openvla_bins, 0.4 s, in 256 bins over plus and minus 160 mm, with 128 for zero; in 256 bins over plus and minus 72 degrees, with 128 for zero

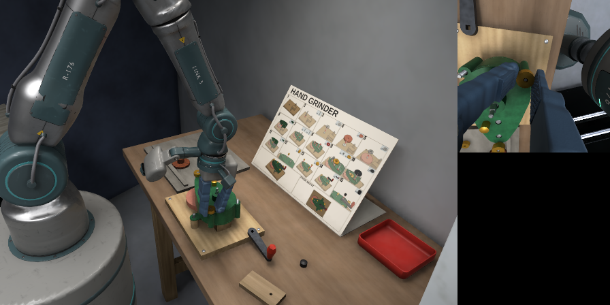R -57 145 983, -12 86 50, -94 6 -34, 23. Base. Camera 759, 1 -84 -54

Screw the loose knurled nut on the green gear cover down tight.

129 124 135 129 204 177 27 128 128 128
